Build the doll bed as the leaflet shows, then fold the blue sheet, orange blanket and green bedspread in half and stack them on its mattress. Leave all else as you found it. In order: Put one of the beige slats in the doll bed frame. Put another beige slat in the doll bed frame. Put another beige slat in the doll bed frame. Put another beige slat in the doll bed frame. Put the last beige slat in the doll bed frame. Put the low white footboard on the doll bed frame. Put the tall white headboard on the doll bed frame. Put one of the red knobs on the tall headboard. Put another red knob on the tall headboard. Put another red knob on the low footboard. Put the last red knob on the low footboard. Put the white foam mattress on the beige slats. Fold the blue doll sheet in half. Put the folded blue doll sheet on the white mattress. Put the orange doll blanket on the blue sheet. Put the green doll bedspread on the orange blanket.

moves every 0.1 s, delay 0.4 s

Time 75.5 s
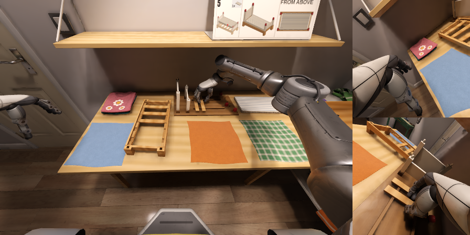C545 R543618405500600500400500499023t515531635i525570636m507570635r489571631e596557327 L375583326500600500499500400104t509510633i525388635m506387635r489387631e345577230 E500545

R503502499
hold
R501500499
hold
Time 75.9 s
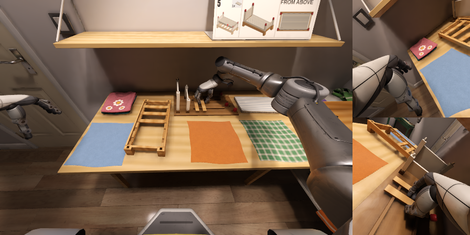C545 R544620405500600500400500499023t515531635i525570636m507570635r489571631e596558327 L375583326500600500499500400104t509510633i525388635m506387635r489387631e345577230 E500545

hold
Rt501505500i500496500m500496500r500498500
Rt501506500i500494500m500495500r500496500
Rt501506500i500494500m500495500
Rt501505498i500498499m500499499r500495500
Rt501512496i499495497m499498498r500494500
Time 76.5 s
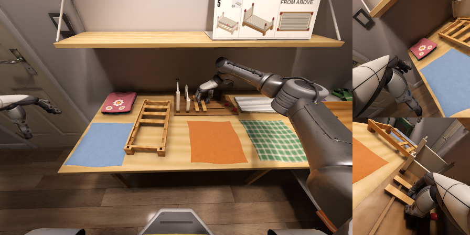C545 R544620405499600500400499499022t515531635i525569636m507570635r489571631e596558327 L375583326500600500499500400104t509510633i525388635m506387635r489387631e345577230 E500545

Rt502519494i498492497m499496498r500499500
Rt502520494i498490497r500498499
Rt502519494i499490497r500497499
Rt501518494r500497499
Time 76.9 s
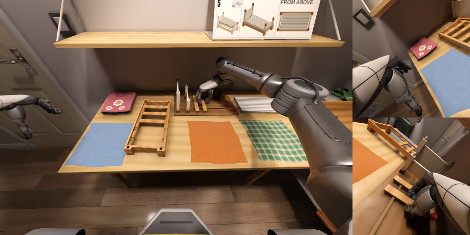C545 R544620405500600500400500499019t516533635i525567636m507568635r489566631e596558327 L375583326500600500499500400104t509510633i525388635m506387635r489387631e345577230 E500545

Rt501517494m500495498r500498499
Rt501517494r500497499
R500498499t501518494r500498499
R501496499t501518495
R501493498t501518495e498493501
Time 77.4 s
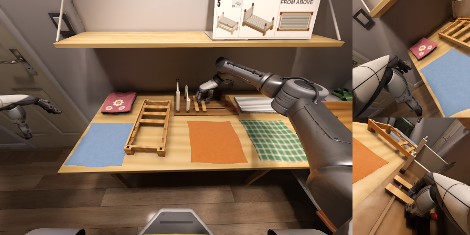C545 R544620405500600500400500499017t516534634i525567636m506568635r489567631e596558327 L375583326500600500499500400104t509510633i525388635m506387635r489387631e345577230 E500545

R502490496t501518495e501492500
R502488492t501518494
R502489486t501518494
R501489478t501518494
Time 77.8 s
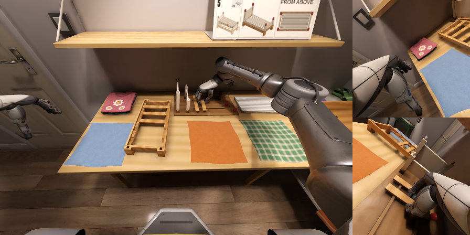C545 R544620405500600500400500499017t516534634i525567635m506567635r489567631e596556326 L375583326500600500499500400104t509510633i525388635m506387635r489387631e345577230 E500545

R501491469t501517495
R501492464t501517495
R500492463t501517495e527490483
R498493464499501501500t501518495e523490483
